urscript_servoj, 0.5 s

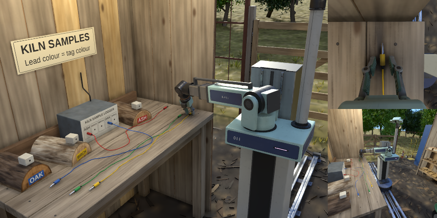R joints 109 82 52 70 -26 -73 74, -242 -550 880, -46 -2 -89, -5 100 0, 34. Torso joints 671. Base. Camera 1427 409 1680, -76 -53 -37, -56 83 -4
servoj([1.9021, 1.4350, 0.052, 0.070, -0.4616, -1.2791, 1.2918])
rq_move(165)
set_torso([0.671])
set_base([0.000, 0.000, 0.0000])

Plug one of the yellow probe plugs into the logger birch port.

servoj([1.9019, 1.4341, 0.053, 0.070, -0.4628, -1.2822, 1.3005])
rq_move(255)
